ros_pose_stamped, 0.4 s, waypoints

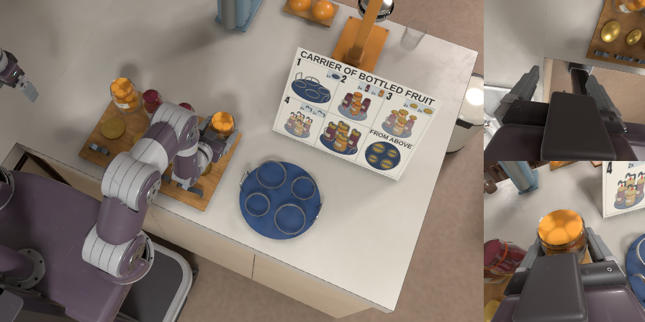R 525 -202 1007, 89 -3 -46, -6 -100 -6, 80. L 333 304 1183, 0 0 -100, 0 -100 0, 94. Base. Camera -11 -515 2330, 33 15 -93, 41 -91 0
right_pose: {position: {x: 0.5254, y: -0.2021, z: 1.0069}, orientation: {x: -0.854, y: 0.042, z: -0.518, w: 0.009}}
right_gripper: {position: 0.0796}
left_pose: {position: {x: 0.3331, y: 0.3040, z: 1.1830}, orientation: {x: 1.000, y: 0.000, z: -0.001, w: 0.000}}
left_gripper: {position: 0.0940}
base: {forward: 0.0000, left: 0.0000, turn_left: 0.000}

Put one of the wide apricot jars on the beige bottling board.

right_pose: {position: {x: 0.5247, y: -0.2024, z: 1.0043}, orientation: {x: -0.843, y: 0.016, z: -0.538, w: -0.004}}
right_gripper: {position: 0.0696}
left_pose: {position: {x: 0.3328, y: 0.3038, z: 1.1830}, orientation: {x: 1.000, y: 0.000, z: -0.001, w: 0.000}}
base: {forward: 0.0001, left: 0.0005, turn_left: 0.000}
